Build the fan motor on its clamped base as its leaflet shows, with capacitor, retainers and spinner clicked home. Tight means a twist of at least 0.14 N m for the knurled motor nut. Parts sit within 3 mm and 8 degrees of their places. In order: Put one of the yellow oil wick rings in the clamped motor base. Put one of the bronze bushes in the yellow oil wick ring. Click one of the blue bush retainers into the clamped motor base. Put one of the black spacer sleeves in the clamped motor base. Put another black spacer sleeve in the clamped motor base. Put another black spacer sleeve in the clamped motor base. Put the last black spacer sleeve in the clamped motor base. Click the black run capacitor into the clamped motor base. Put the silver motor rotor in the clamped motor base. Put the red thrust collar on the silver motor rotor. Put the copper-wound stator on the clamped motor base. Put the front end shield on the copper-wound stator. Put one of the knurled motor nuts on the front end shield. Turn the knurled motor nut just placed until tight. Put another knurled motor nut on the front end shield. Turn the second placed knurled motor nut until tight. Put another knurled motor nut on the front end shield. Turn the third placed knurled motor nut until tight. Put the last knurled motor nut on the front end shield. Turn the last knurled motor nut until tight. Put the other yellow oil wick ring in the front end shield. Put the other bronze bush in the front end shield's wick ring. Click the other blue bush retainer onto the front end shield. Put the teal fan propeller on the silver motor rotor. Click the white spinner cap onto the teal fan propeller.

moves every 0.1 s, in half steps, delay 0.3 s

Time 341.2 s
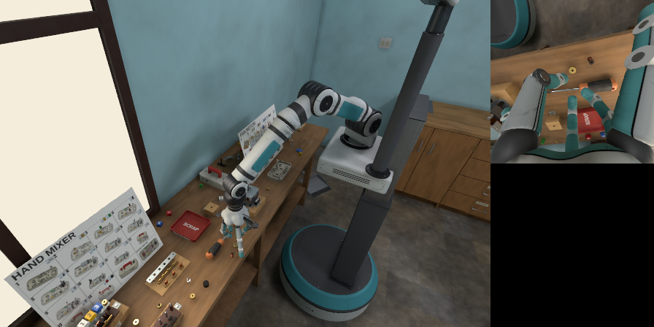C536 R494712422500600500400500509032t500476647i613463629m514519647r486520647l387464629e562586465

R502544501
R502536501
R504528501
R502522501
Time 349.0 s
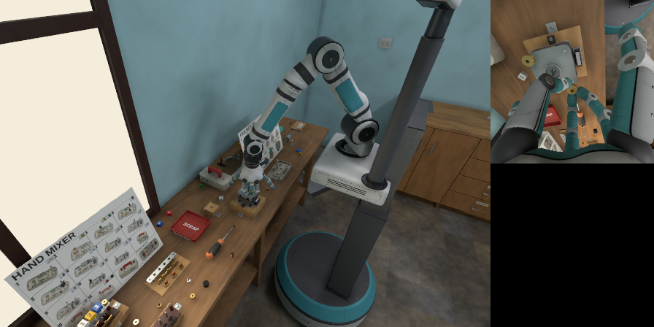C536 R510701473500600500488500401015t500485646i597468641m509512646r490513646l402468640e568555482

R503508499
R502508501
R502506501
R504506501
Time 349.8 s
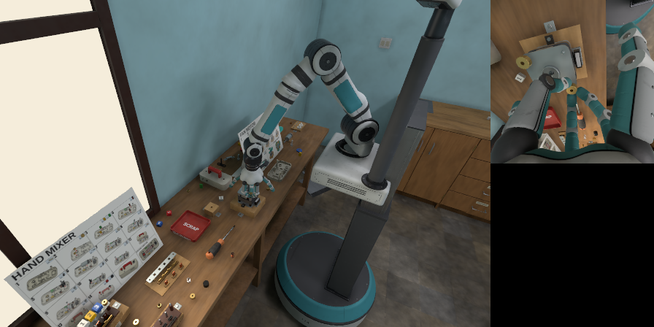C536 R510705472500600500488500401015t500485647i597468641m508512646r490512646l402468640e566557481

Rt500499499m501501499r499501499
Rt500499500m501501500
Rt500498500m501502500r499501500
Rt500498500i501500499m501501500l499500499
Rt500498500i508497495m501501501l492498495
Ri511496492m501501501r500501500l489497492
Ri511496492l489496492
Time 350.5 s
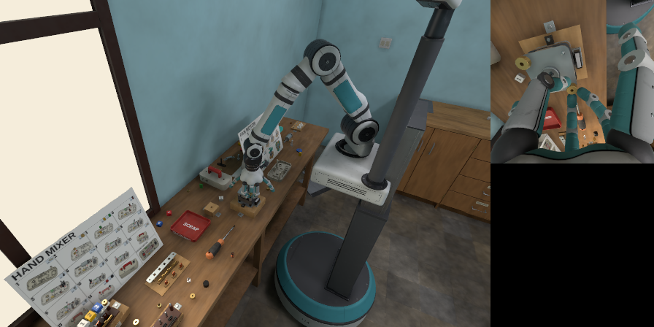C536 R510705472500600500488500401019t500482647i597468641m510514646r489514646l402468640e566557481

Ri508498494
Ri505498496l495498496
R502500501501500503500t500502500i503499497m499499500l497499497
R504502501506498515500t500505500m498496500r502497500
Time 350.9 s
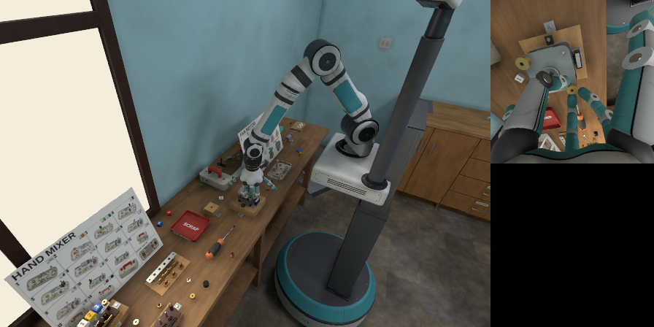C536 R510705472500600500488500401022t500481647i609465633m511515646r489515646l391465633e566557481

R507504498511502525500m497496500l499500499
R506500496509530518500t500505500m497496500r503497500
R501498496502560505500t500502500m499499500r500501500
R498498499500578500500t500505497i502499498m498497498r502498498l501501501
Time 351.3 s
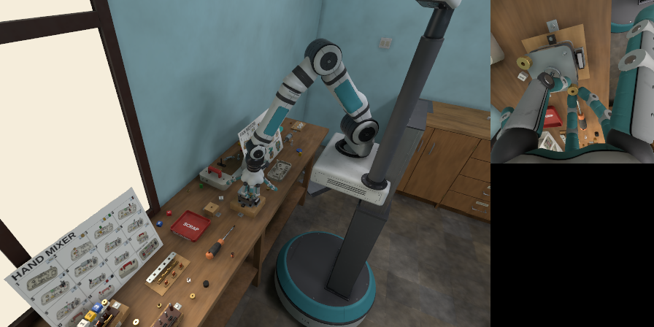C536 R510706473493600503488503401018t500484647i611464631m510514647r489514646l388463629e566556481

R500498500500590500500t500509494i499500501m495495495r503494496l505502504
R500498500500596500500t500511493i496501503m493492494r505492495l506502505
R498498499500604500500i494502505r505493496l506502505
R498498499500612500500i494502505l506502505
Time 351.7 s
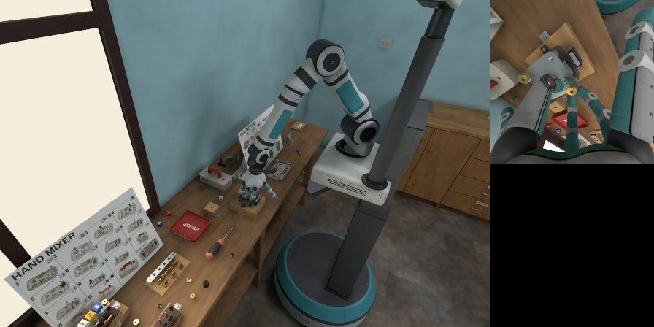C536 R510706472492599511444504418015t500485647i610464632m510512647r491513646l388464629e567556478

R500496500500614500500i494502505m493493495l506502505
R499496502500606500500t500507496i497501503m495495497r503496498l503501502
R501498503500572500500t500502499i501500499m499499499r501499499l498499499
R502496501500524500500t500499500i504499497m501500500r500501500l496499497
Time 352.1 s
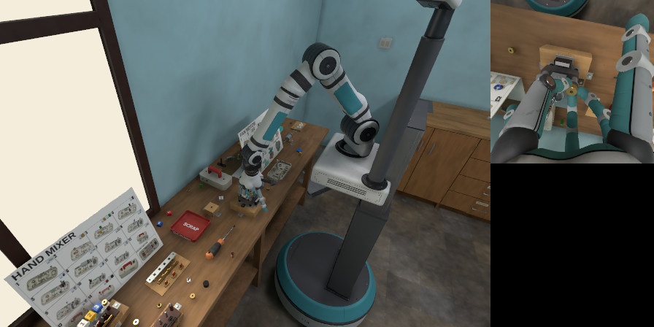C536 R510706472502599513401504485013t500486646i604466637m509511646r491512645l395466636e564559477

R504498499500460500500m500501500
R504498499499408502500m500501500r499501500
R504498499499386502500t500499500
R506498502500386500500t500497499m502502499r498502499
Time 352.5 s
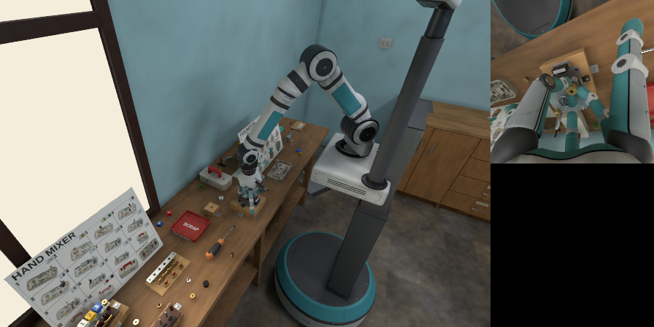C536 R510706472507599512403505522016t500484647i602467638m510512647r490513646l394466635e562560478

R506498502500394500500t500497499
R504498501500400500500t500501500i506498495m499500500r499501501l494497495
R504498501501408503500t500504501i508498493m497498501r501499502
R504498501499418502500r502498501
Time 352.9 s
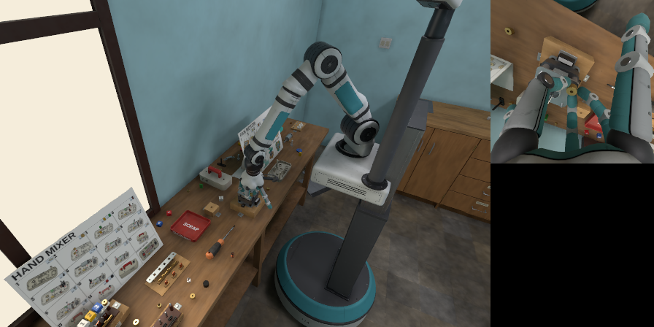C536 R510706472496599513418504442019t500482646i605466636m511513646r489514645l393466634e565558477

R503498503500426500500t500500499m497496500r503496500
R501498503500472500500t500499499r504496499
R500498500500536500500m500499499r503496500
R501498498500574500500t500504499m497496497r502498498
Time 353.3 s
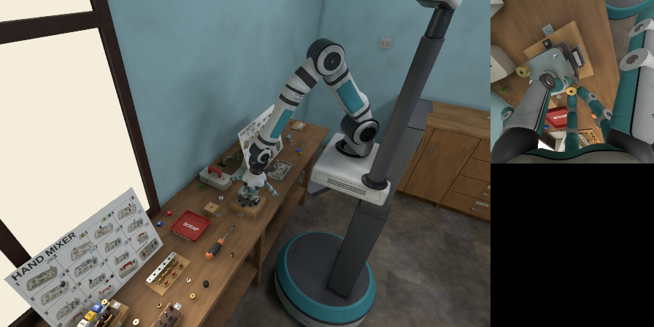C536 R510706472488599507473504404017t500484647i612464630m509513647r489514647l387463629e568556478

R502498501500588500500t500509496i497501502m494493495r503496496l503501502
R502498501500594500500t500513494i494502506m493491495r504493495l506502505
R500498500500604500500r504491495l506502505
R499498502500612500500t500510495i494502505m493492495r503491495l506502505
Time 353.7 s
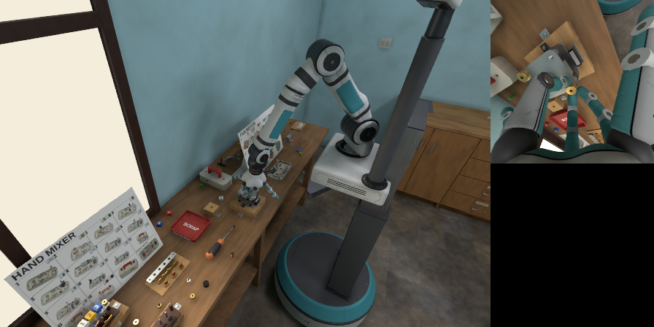C536 R510706472491599510446504416015t500483647i613464629m509512647r492512647l388463629e567556478

R499498502500614500500i494502505l506502505
R501498503500610500500t500508496m495494496r502493497
R501498503500578500500t500503499i501500499m498498499r501497499l499500499
R503498503500536500500t500499500i504499497m501500500r500501500l496499497
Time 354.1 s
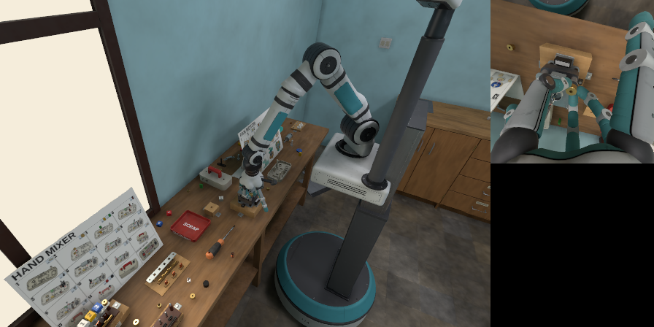C536 R510706472501599514402504481013t500485646i606466635m509511647r493513646l395465636e565558477

R504498501500472500500m500501500
R506498500500414500500m500501500r499500500
R506498500500388500500t500499499r499501499
R506498502500384500500t500498499m502501499r498502499
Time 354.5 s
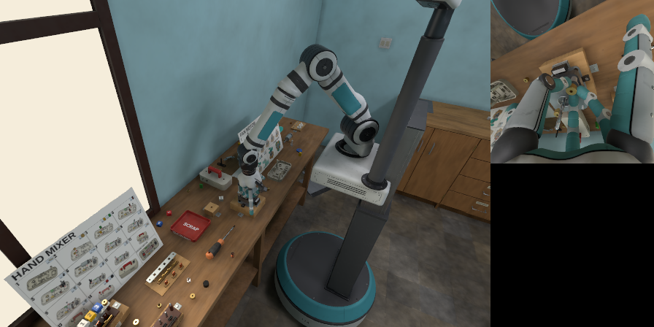C536 R510706472507599512403504525015t500484647i606466635m510511647r493514646l395466636e562560478

R504498501500392500500t500497500m502502499r498503500
R504498499500400500500m503502499
R504498501499408502500t500503501i505498495m499500500r500497501l494498494
R503498503499416502500m499500500
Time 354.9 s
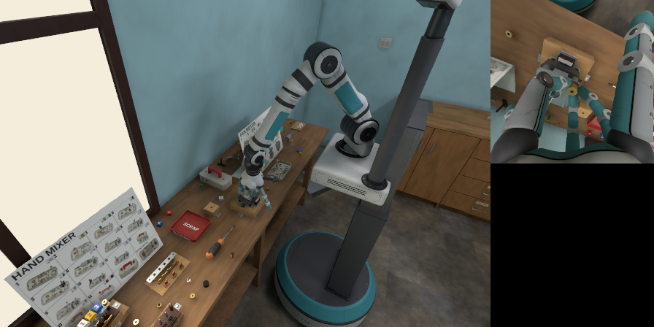C536 R510706472496599513416504445019t500482646i608466634m510513647r491516646l393465635e565558477

R503498503500422500500t500505500m499500500r501495500
R502498501500460500500t500506500r502495500
R501498498500524500500t500502499m499499499r501499499
R501498498500568500500t500505497i502499498m497496498r504496497l501500501
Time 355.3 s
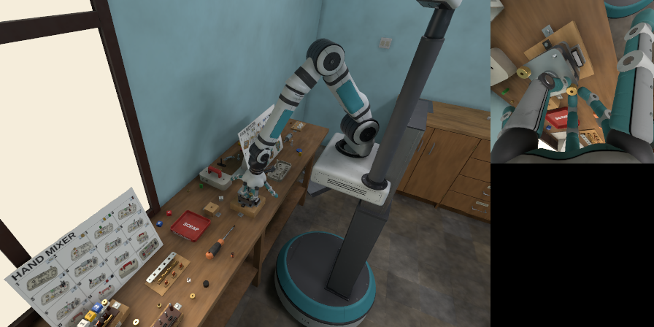C536 R510706472488599507471504404018t500484647i609465633m511514647r490514647l389464630e568556478

R501498498500586500500t500509494i499500500m495493496r505493495l503501503
R502498501500594500500t500512493i496501503m495493496r505492495l505502505
R500498500500602500500i495502504l506502505
R500498500500610500500i496501503m495494496l506502505
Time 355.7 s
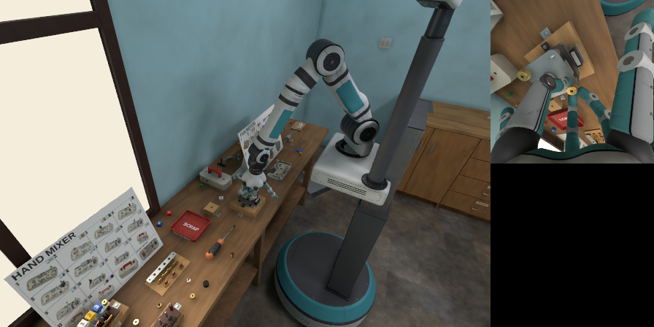C536 R510706472491599510450504414015t500485647i609465633m509513646r492513646l388463629e567556478

R500496500500614500500i498500501l506502505
R500496500500612500500t500510495m495494497r504493496l505502504
R500498500500586500500t500504498i502500499m498497499r502497499l501500500
R502498501500548500500t500499500m501500500r501500500l497499497
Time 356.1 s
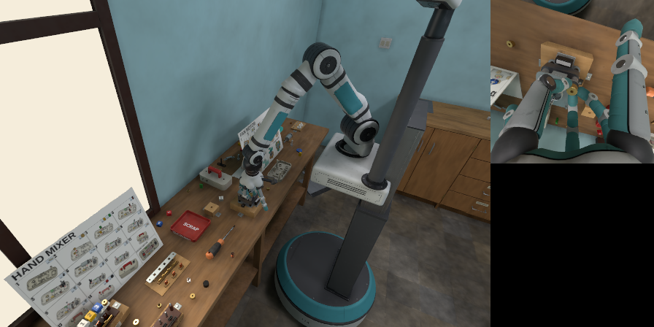C536 R510706472501599514403504477013t500486646i600468640m509512645r492513646l394466635e565558477

R504498501500486500500m501501500r500501500
R504498499500422500500
R504498499499390502500t500500499m501501499r499501499
R506498500499384502500t500498499m501502499r499501499
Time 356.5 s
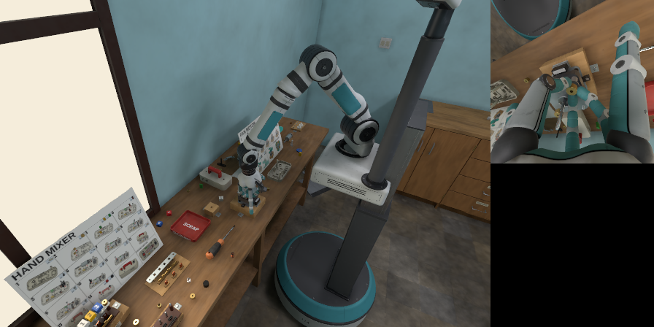C536 R510706472508599512404504527015t500484647i600468640m510512646r492513647l396466636e562560478

R504498501500390500500t500497500m502503500r498502500
R504498501500398500500m501502500
R504498501500406500500t500503500i512495489m500500501r501498500l493498495
R504496501500416500500t500505500m498498501r502496500
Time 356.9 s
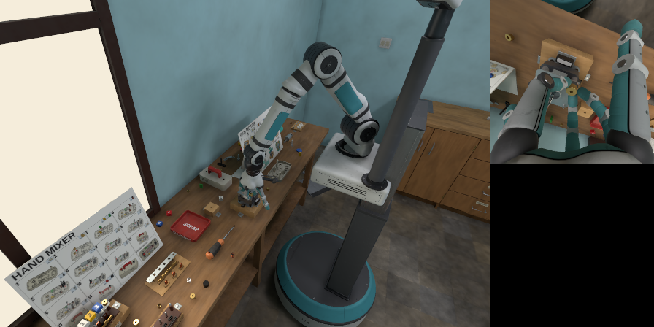C536 R510706472497599513414504449019t500483646i601468640m510514645r490515646l394466634e565558477

R505498504500422500500t500505500
R503498503499448502500t500500499i507498494m498497500r502496500
R502498501499510502500t500499499m497496500r500499500
R501498498500562500500r500500499
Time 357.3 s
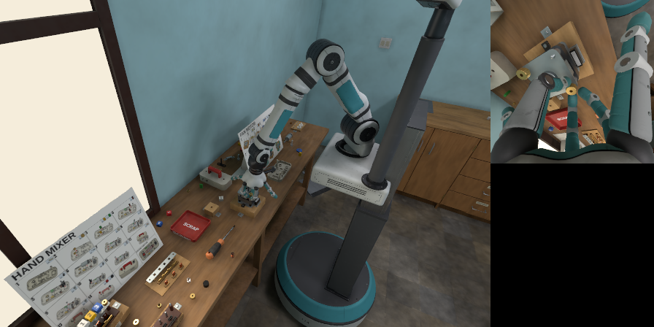C536 R510706472489599508467504406018t500484647i607465634m511514646r491513647l387464629e567556478

R501498498501584498500t500502499m499499499r502497498
R500498500500592500500t500507497i499500501m497497497r504494497l502500502
R499498502500600500500t500511495i495502504m495495495r506492495l505501505
R501498503500608500500t500512494i492503507m495494495r505491495l507502506
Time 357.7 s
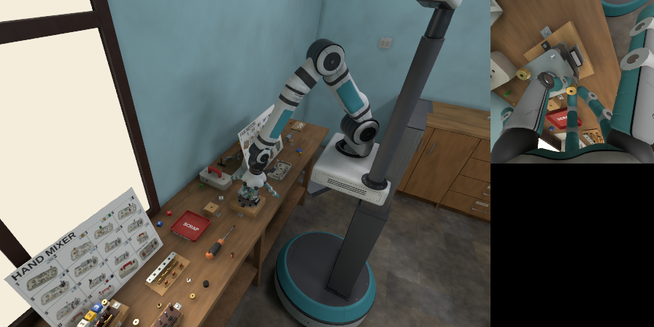C536 R510706472490599509452504412016t500483647i612463630m509512647r491513647l387463629e567556478

R500498500500612500500t500510495i494502505r504490495l508503507
R500498500500614500500i494502505r503489495l507502505
R501498503500594500500t500505497i499500501m498497498r502495497l501500500
R501498503500556500500t500500499i503499498m500500501r501500500l495498496
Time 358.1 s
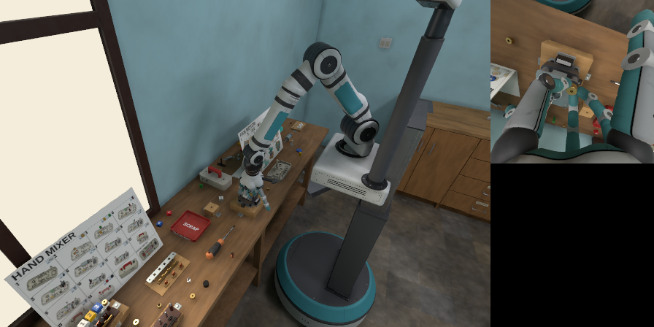C536 R510706472500599513404504473013t500485646i607465634m509511645r493513646l394465635e565558477

R502498501500524500500t500499500m500501500r500501500
R504498499500508500500m500501500r499501500
Rt500499500i502499498
Rm501501500r499501500
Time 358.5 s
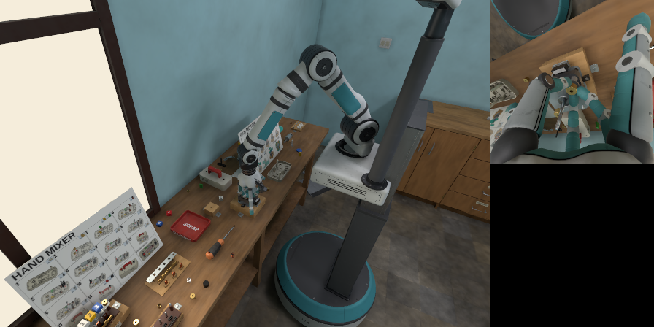C536 R510706472508599511405504530015t500484646i606465635m510512646r494514647l394465635e562560478

Rt500496500i503499498m503504500r497503500
Ri503499497r496503500
Ri502500498m502502500
Ri502500498m501502500l498500498
R502498501500478500500i503499498m500500501r499499500l497499497
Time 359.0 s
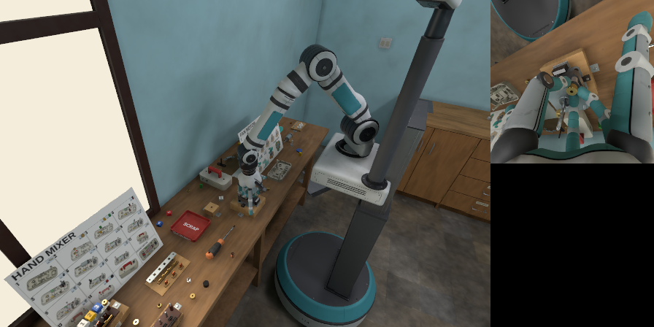C536 R510706472508599511405504532019t500482646i607465634m510513646r492516647l392465634e562560478

R504498501500430500500i503499497l496499496
R504498501499396502500l496499497
R504498499499386502500
R504498499500388500500i501499499m500501500l496499496
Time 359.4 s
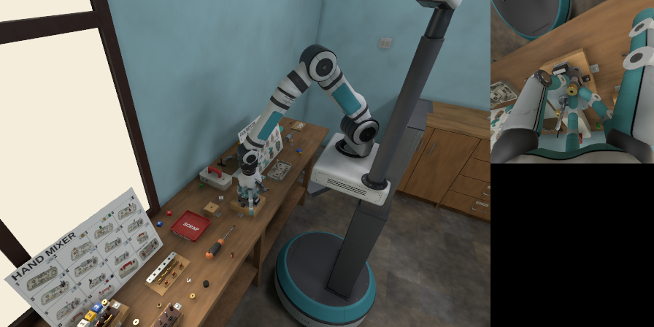C536 R510706472508599512403504525026t500479646i610465632m512516646r489518647l392465634e562560477

R504498501500396500500l497499497
R503496503500404500500t500501501m498498500r501498500
R504496501500412500500t500504501m497496500r503496500
R504498501499420502500t500505500m497495500r503496500
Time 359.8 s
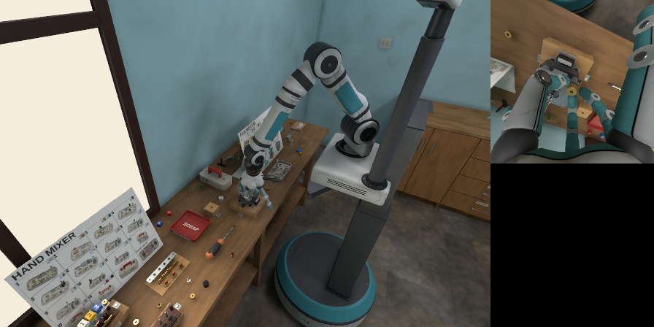C536 R510706472496599513416504445025t500479646i612464630m512516647r488517647l389464631e565558477

R503498503499434502500t500506500m496495500r503495500
R504498501500490500500t500506500m496495500r503495500
R501498498500548500500t500502499m499498499r501498499
R501500498500576500500t500505496i498501502m497495496r504495496l502500502
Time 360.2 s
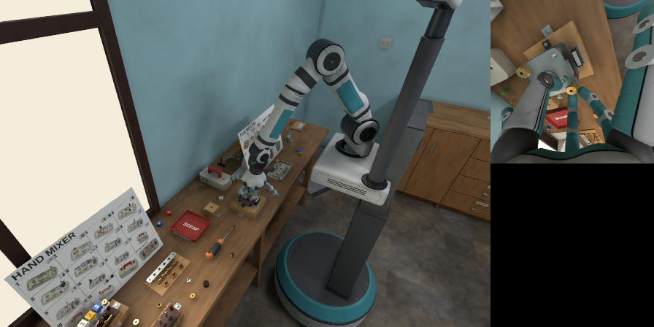C536 R510706472489599507470504405018t500483647i612463629m510514647r490514647l387464629e568556479

R500500500500588500500t500510493i495502505m494494494r505492494l506502505
R499498502500596500500t500512493i494502505m493493494r505491494
R500498500500606500500i494502505l506502505
R500496500500612500500i494502505l506502505
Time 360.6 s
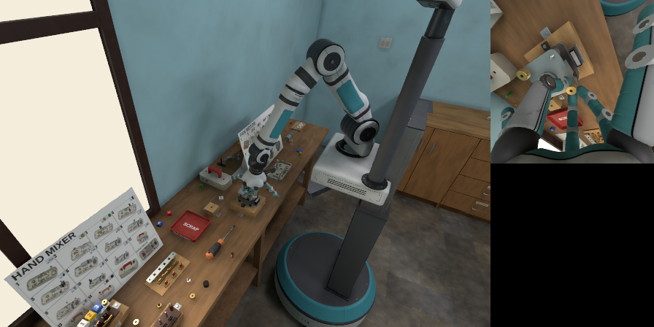C536 R510706472490599509451504413014t500484647i612463630m509511647r492513647l387463629e567556478

R501496503500614500500i494502505l506502505
R501498503500606500500t500507496i496501503m496496497r503494497l503501502
R502496501500570500500t500502499i501500499m499499499r501498499l498499498
R504496501500524500500t500499500i504499497m500501500r499500500l496499497
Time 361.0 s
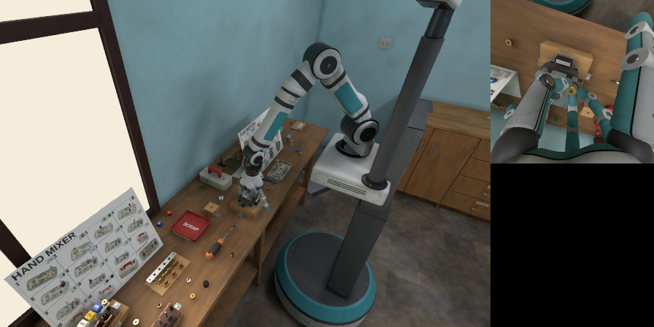C536 R510706472500599514403504475013t500485646i605466636m509511646r492513646l395466636e564559477

R504498501500460500500l496499497
R504498499500406500500t500499500m500500499r499500500
R504498499500386500500t500499500m500500499r500501500
R506498502500386500500t500497499m502502499r499503499
